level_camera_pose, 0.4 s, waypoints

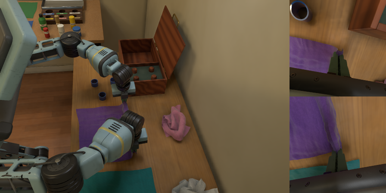R 15 900 493, 6 100 1, 98 -6 21, 2. L -43 898 772, 3 99 13, 98 -6 20, 2. Base. Camera 959, 5 74 67, 100 -7 0
R504725373506600501598494521002 L489724443503599513598494520002 B500500500

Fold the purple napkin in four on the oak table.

R496717372511599501597489521005 L481717441509599512597489520005
